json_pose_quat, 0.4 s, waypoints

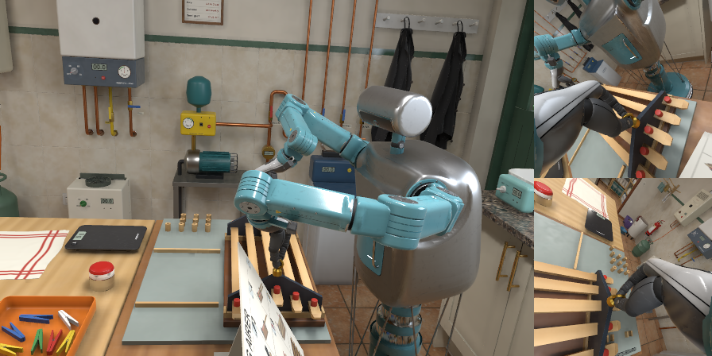R 466 -96 1032, 0 0 -100, 79 -62 0, 0, tips 15 41 122, 17 52 122, 6 44 72. L 501 302 1031, 0 -1 -100, 58 81 -1, 0, tips 17 -41 123, 17 -53 124, 6 -44 68. Base. Camera 699 1168 1516, -18 -93 -31, -98 17 6
{"right": {"position": [0.466, -0.096, 1.032], "rotation": [0.000, 0.899, 0.438, 0.001], "gripper": 0.000, "thumb": [0.015, 0.041, 0.122], "index": [0.017, 0.052, 0.122], "middle": [0.006, 0.044, 0.072]}, "left": {"position": [0.501, 0.302, 1.031], "rotation": [0.003, 0.307, 0.952, -0.006], "gripper": 0.000, "thumb": [0.017, -0.041, 0.123], "index": [0.017, -0.053, 0.124], "middle": [0.006, -0.044, 0.068]}, "base": [0.000, 0.000, 0.000]}

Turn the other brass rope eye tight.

{"right": {"position": [0.466, -0.096, 1.033], "rotation": [-0.002, 0.667, 0.745, -0.001], "gripper": 0.007, "thumb": [0.015, 0.030, 0.124], "index": [0.015, 0.064, 0.125], "middle": [0.006, 0.044, 0.073]}, "left": {"position": [0.501, 0.303, 1.031], "rotation": [0.000, -0.077, 0.997, -0.001], "thumb": [0.017, -0.042, 0.122], "index": [0.017, -0.055, 0.123], "middle": [0.006, -0.044, 0.070]}}
